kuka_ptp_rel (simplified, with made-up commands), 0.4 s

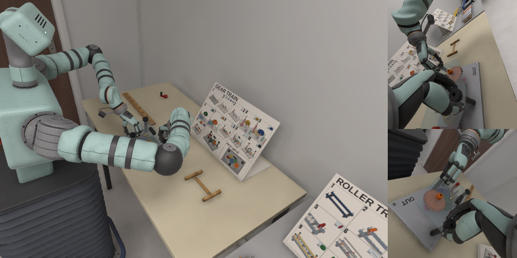R joints 72 56 -70 96 126 -64 -31, 479 -109 94, -1 0 -100, -5 100 0, 21, tips 12 23 104, 20 55 105, 5 58 105. L joints 88 49 -91 130 60 -64 84, 372 10 98, -1 1 -100, -64 76 1, 31, tips 12 -18 104, 20 -61 105, 6 -62 106. Torso joints 238. Base. Camera 48 -869 807, 50 64 -59, 82 -57 7

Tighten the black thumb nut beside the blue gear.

R: PTP_REL {A1 0.03, A2 -0.03, A3 -0.02, A4 0.01, A5 -0.04, A6 0.01, A7 0.06}
R: GRIP(6.0)
L: PTP_REL {A1 -0.03, A2 -6.25, A3 0.60, A4 1.56, A5 4.74, A6 -24.14, A7 32.69}
L: GRIP(22.2)
L: SET_thumb({thumb_x 0.4, thumb_y -7.5, thumb_z -1.9})
L: SET_index({index_x -0.9, index_y 3.2, index_z -0.5})
L: SET_middle({middle_x -0.4, middle_y 4.3, middle_z -0.8})
